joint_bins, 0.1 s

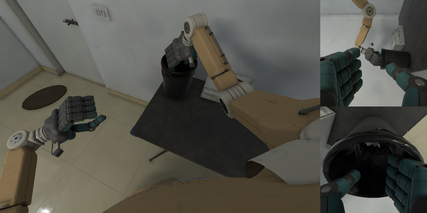R joints 37 27 79 23 -93 -77, 685 -365 986, 39 -4 -92, 13 99 1, 63, tips 0 -46 180, 43 43 184, 14 43 184, -14 43 184, -43 43 184. L joints 11 20 78 117 -88 -90, 469 114 1012, 6 -99 12, -2 -12 -99, 59, tips 0 44 180, 43 -41 184, 14 -41 184, -14 -41 184, -43 -41 184. Torso joints 599. Camera 90 -26 1488, 55 -20 -81, -35 -94 0

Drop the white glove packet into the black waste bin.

129 129 128 129 126 128 103 128 128 128 128 128 128 128 128 128 128 128 128 128 128 128 128 128 128 128 128 128 98 128 128 128 128 128 128 128 128 128 128 128 128 128 128 128 128
